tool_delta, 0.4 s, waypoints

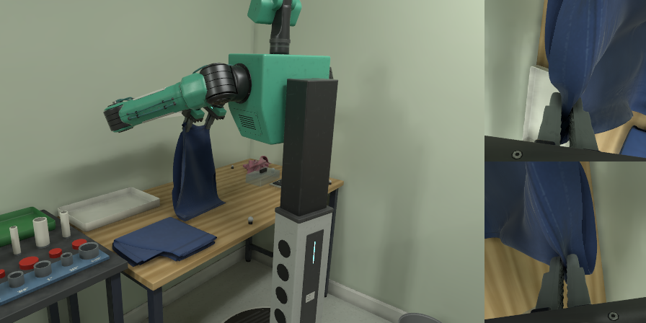R -160 328 1764, -38 89 27, -68 -46 57, 5. L -249 324 1662, -35 88 32, 68 47 -56, 9. Base. Camera 702, 1 27 96, 100 -3 0

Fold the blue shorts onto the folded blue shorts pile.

R503516438489500500495 L502483438511500500496
